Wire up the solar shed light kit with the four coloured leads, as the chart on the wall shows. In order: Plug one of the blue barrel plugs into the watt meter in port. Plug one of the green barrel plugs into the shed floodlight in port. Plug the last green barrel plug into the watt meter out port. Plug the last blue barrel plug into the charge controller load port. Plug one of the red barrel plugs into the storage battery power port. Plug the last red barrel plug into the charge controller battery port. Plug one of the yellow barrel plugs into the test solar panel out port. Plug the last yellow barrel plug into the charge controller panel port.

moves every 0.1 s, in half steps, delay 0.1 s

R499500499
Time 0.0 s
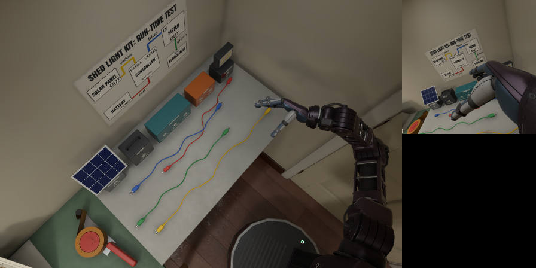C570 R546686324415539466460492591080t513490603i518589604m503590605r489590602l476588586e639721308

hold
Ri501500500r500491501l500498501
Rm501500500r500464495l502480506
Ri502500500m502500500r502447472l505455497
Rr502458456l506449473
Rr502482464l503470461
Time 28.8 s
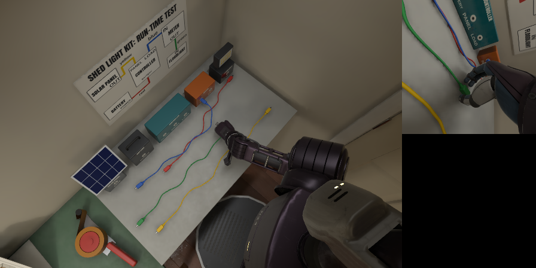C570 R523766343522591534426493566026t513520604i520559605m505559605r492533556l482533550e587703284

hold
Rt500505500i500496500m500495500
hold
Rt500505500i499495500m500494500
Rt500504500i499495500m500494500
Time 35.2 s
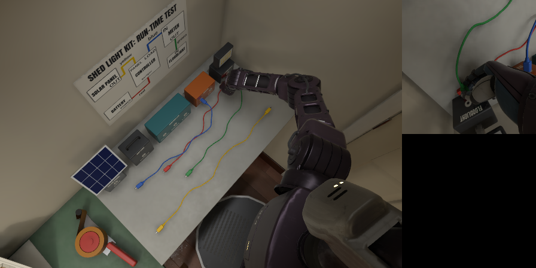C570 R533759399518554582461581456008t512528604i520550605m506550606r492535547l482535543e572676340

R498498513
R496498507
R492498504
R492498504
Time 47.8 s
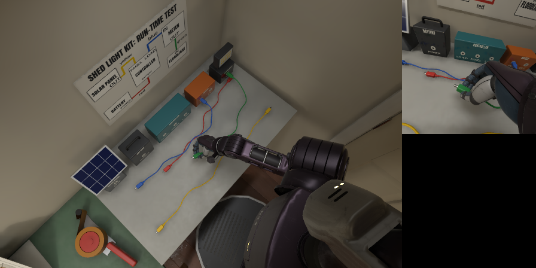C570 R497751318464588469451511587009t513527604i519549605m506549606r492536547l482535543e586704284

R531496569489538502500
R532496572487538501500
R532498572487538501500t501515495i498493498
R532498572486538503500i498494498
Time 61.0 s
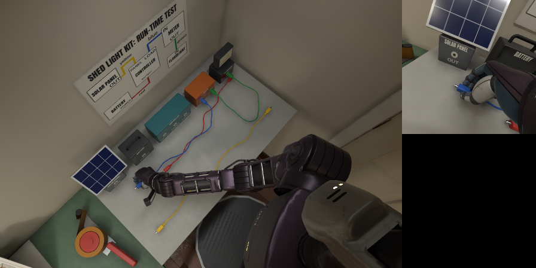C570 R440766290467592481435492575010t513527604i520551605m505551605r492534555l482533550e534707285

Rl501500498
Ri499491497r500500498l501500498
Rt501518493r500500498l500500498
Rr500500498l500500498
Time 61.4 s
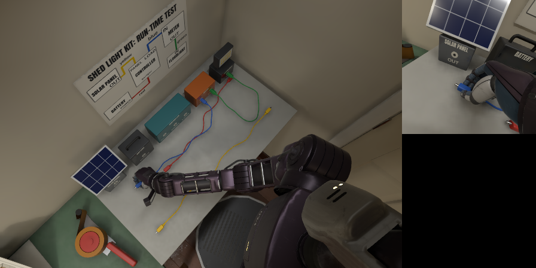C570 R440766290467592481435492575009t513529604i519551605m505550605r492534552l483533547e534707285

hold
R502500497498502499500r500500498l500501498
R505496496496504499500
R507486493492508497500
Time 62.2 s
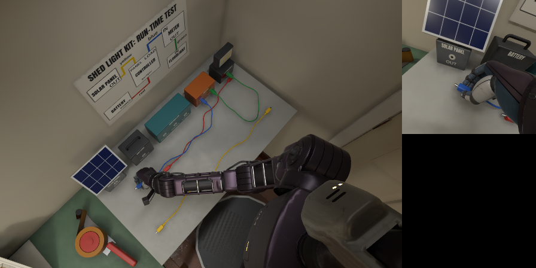C570 R442762289467591476441500581009t513529604i520551605m505550605r492534548l482534543e537708284

R548474529479530498500t501516495i498493498e541502539
R553486543480532501500t501518493i498492497m499490496r500501500e546500550
R557494552482532502500i498491497r500501500e552500542
R562496555482534502500t501515494i499492497m500491496e556500525
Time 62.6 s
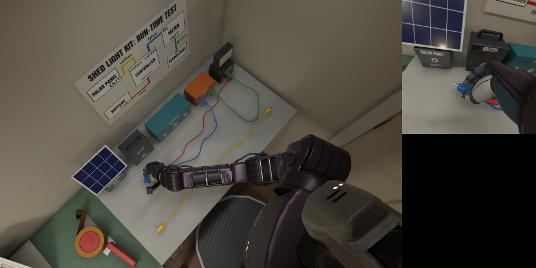C570 R451756294462588470459513590009t513529604i519551605m505550605r491535547l482535542e545708291

R561496557483534503500t500512496i500494498m501493497e556500513
R561496557483534503500e554498509
R559498556483534503500m500493497e550498507
R558498558483534503500e548496508
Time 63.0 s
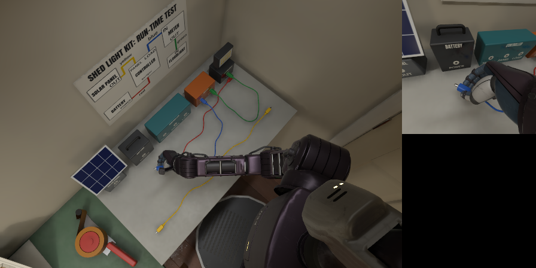C570 R463755305453583469480524595009t513528604i520551605m506550605r492536547l482535542e556708295

R557498559484534502500
R557498559483534501500
R557500559482534502500
R554500560483534503500
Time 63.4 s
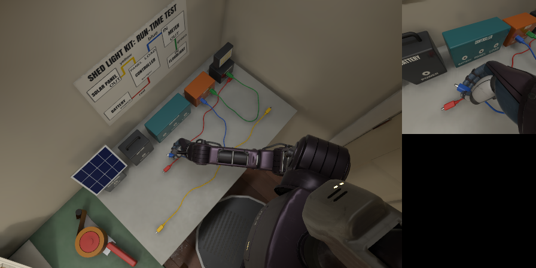C570 R474755317445578471502535593009t513528604i520551605m506550605r492536547l482535542e565707297

R551502560484534502500
R547502563483534501500e522492517
R546504564483532501500
R543504565483532501500
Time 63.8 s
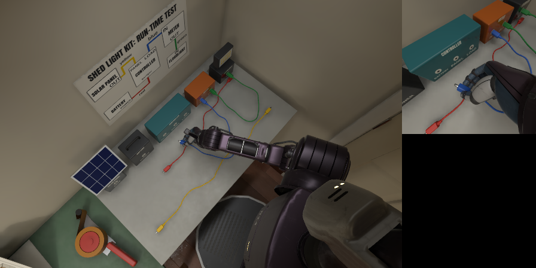C570 R485755330437574476522547586009t513528604i520551605m506550605r492536547l482535542e571706298

R542504564483534501500
R535504559481532499500
R522508553481528497500
R507508543484522494500
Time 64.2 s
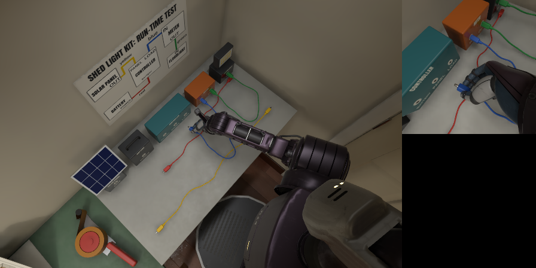C570 R493756343432571481540557572009t513528604i520551605m506550605r492536547l482535542e573705302

R495508533487518494500
R492506523490512493500
R493504514492508494500
R496502507495504497500
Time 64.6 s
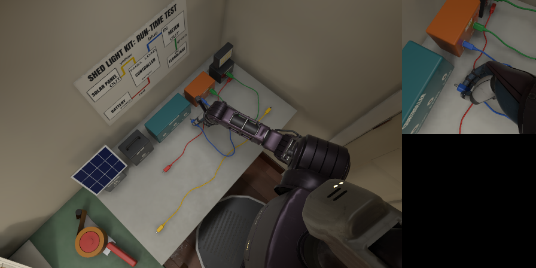C570 R493757351432571483550562560009t513528604i520551605m506550605r492536547l482535542e567704305

hold
R498500499
hold
hold
R495502504500498500500
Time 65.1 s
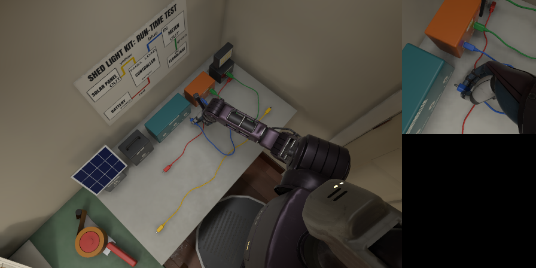C570 R493758352433572482552563557009t513528604i520551605m506550605r492536547l482535542e565704307

R489504509
R486502514498498499500e484492521
R485502512499498497500
R489500509
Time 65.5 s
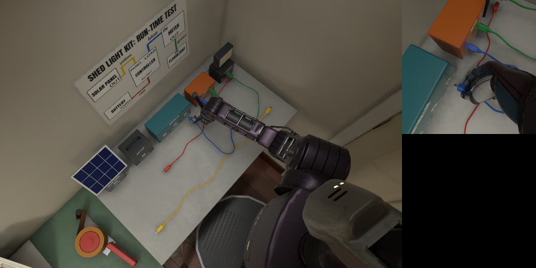C570 R491758354433572481552563558009t513528604i520551605m506550605r492536547l482535542e563704308

R491500506500498500500
R493500503
R492500504t501513496
R491498506
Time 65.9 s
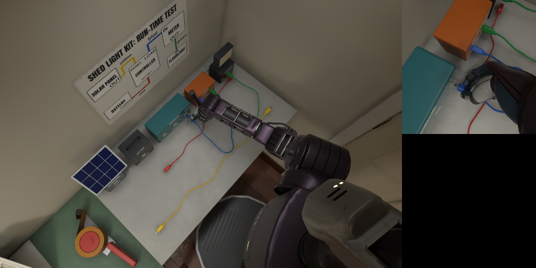C570 R489759355434572480552563558009t513528604i520551605m506550605r492536547l482535542e561703310

R491498506
hold
Rt502515495
Rt503517494i499494498m499491496
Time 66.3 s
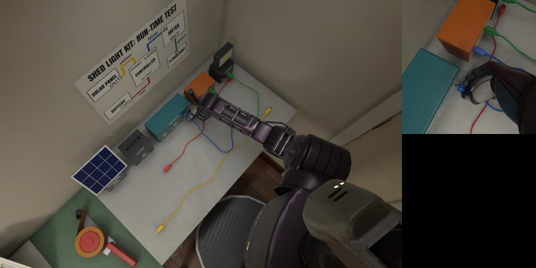C570 R488759356434572480551563558009t512528604i520550604m506550605r492536547l482535542e560703311

Rt503519493i499493498
Rt503520492m499490495
R494498501t504524489i498490496m499487493
R491498503t504525488i498489496
R489498505t504526488i498488495m499486493
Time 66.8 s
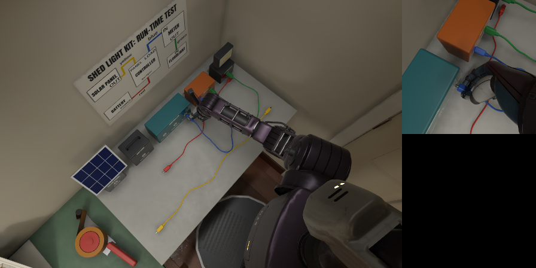C570 R488759356434572480551563558008t512529604i520550605m505550605r492536547l482535542e559702311

R488498507
R487498506
R484498506
R483498508
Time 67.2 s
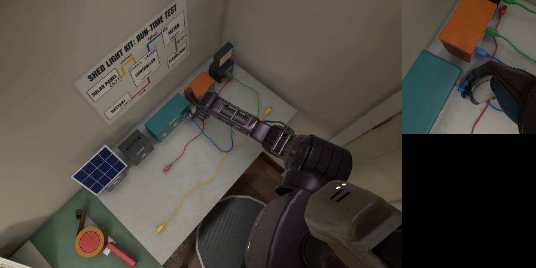C570 R487758357434573480552563558008t511529604i519550604m505550605r492536547l482535542e558702312

R482496509
R483496508
hold
Rt507526488
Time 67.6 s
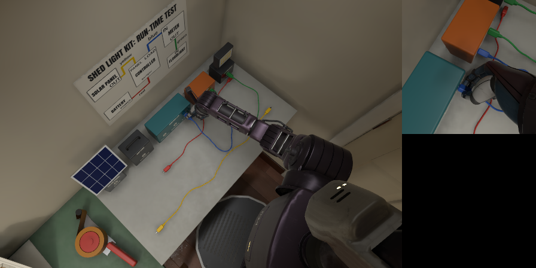C570 R486758358434573480552563558008t511529604i519550604m505550605r492536547l482535542e557702312

hold
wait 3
R492498502
R498500499
R501500498
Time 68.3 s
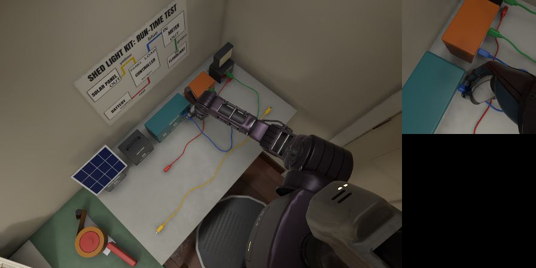C570 R486758358434573480552563558008t511529604i519550604m505550605r492536547l482535542e557702312

R502500497t505520492i499491497m499489495
Rt501507498i499497499m500496499
Rt499499500i500501500m500501500
Rt499497500i500503500m500503500
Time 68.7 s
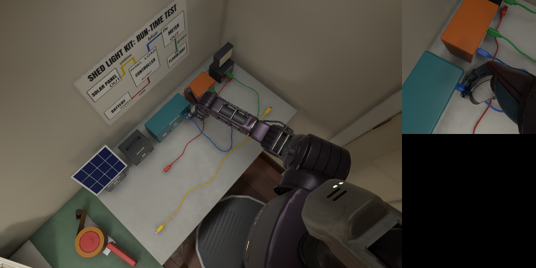C570 R487758358434572480551563558009t513528604i520550605m505550605r492536547l482535542e558702312

Rt499496500i500505500m500505500
Rt500495500i500506501m500506500r500500503l500499503
Ri500503501m500504500r500499503l500499502
Rt501498500r500498506l501498505
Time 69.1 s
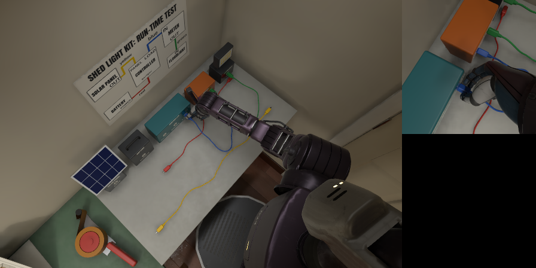C570 R487758358434572480551563558019t512524604i520556605m505555605r492536548l482535543e558702312

Rr500499504l500499502
Rr500500503l501498503
Rr500500502l500499502
hold
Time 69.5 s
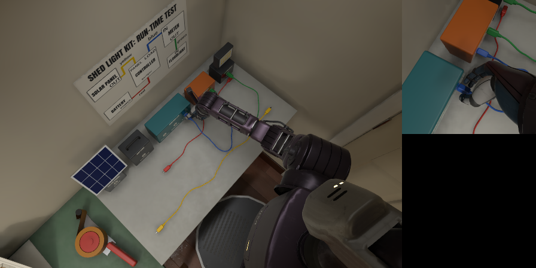C570 R487758358434572480551563558022t512522604i520556606m505557605r492534553l482532548e558702312

Rr500500502l500500501
Rr500500501l500500501
R504492498503500502500
R510482499508496506500
R517472497513492509500
R519466489518486512500
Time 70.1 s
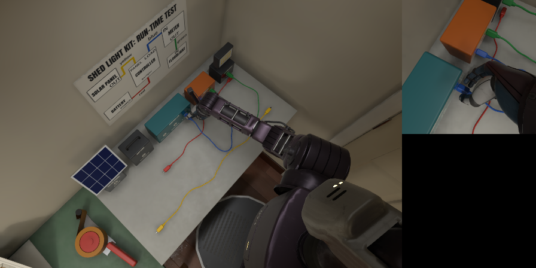C570 R488757358433572481550562560022t512522604i520556606m505557605r492534555l482532549e560702311

R516470477523480513500t500498500i500502500m500502500
R506478466525476509500
R496486459526474508500
R491492456526472508500
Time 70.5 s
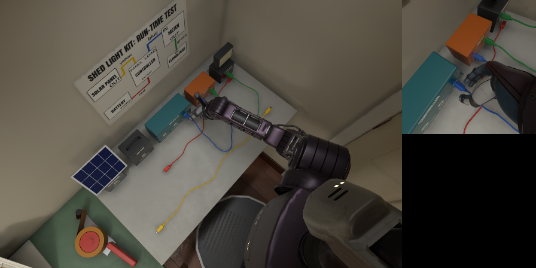C570 R491751354430569483537556574025t512520604i520558606m505558605r492534555l482532549e570703308

R489494455526470508500e534498484
R489494455526470508500e532496485
R489494455527470506500e527498484
R488496453526470505500e523498484
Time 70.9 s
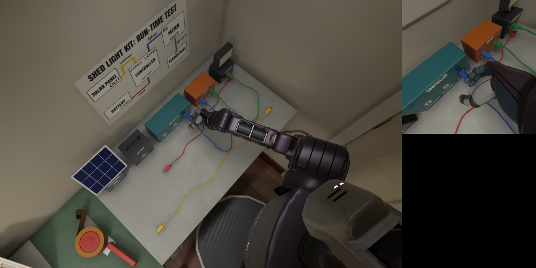C570 R489750346430569482518542589026t512520604i520558606m505559605r492534555l482532549e577703304

R487496455526470505500e518498491
R484498456524468504500
R484500458522468503500
R482502459521468502500
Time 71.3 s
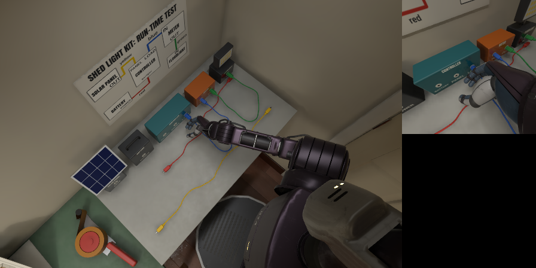C570 R487749337432570480497526597026t512520604i520558606m505559605r492534555l482532549e581702301

R480502458521468502500
R477502458521466502500
R477502458520466499500
R479504460520466499500
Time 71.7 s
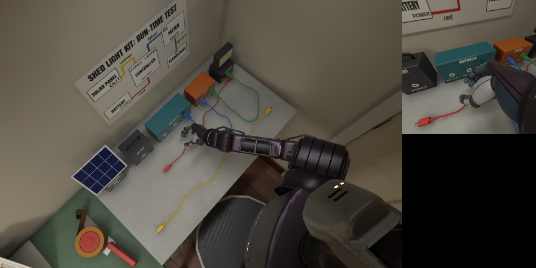C570 R483750328436573475475511596026t512520604i520558606m505559605r492534555l482532549e581702302

R476506460518466498500
R476508460519464496500
R475506462519466496500
R477506463517468497500
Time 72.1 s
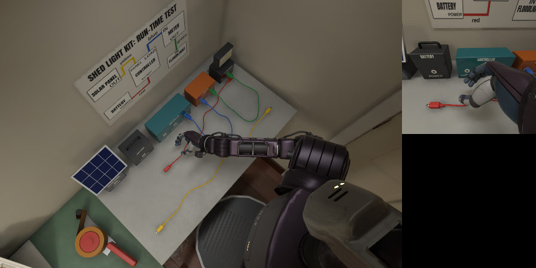C570 R479751320444578471453499588026t512520604i520558606m505559605r492534555l482532549e579701305

R477504466514470497500
R481504471512474496500
R484504477509480497500
R488504482508484498500
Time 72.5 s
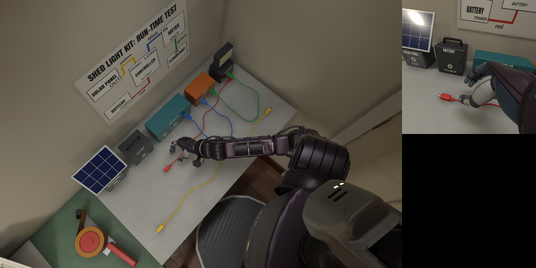C570 R475752314452582469436491576026t512520604i520558606m505559605r492534555l482532549e576700310

R492502487506490499500
hold
hold
hold
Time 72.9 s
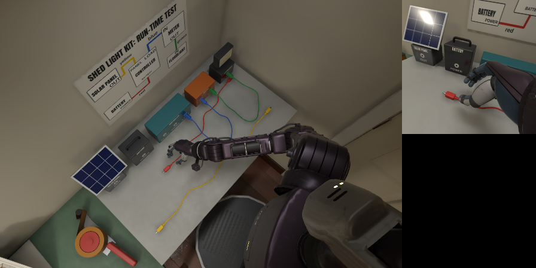C570 R473753311455584469430489571026t512520604i520558606m505559605r492534555l482532549e574700312

R492508494503500495500e488500504
R484516487507502490500
R474526481510502485500
R469534477512504482500
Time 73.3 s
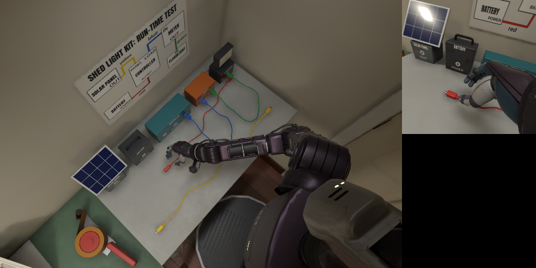C570 R472755310459587472430490571026t512520604i520558606m505559605r492534555l482532549e572701311

R471538478511502483500
R476540482509502487500
R483536489
R491530492502502497500
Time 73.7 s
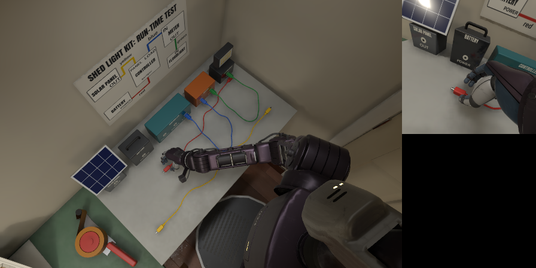C570 R467763307468592478431493572026t512520604i520558606m505559605r492534555l482532549e563705305

R496520495
R499510497
R499504497
hold
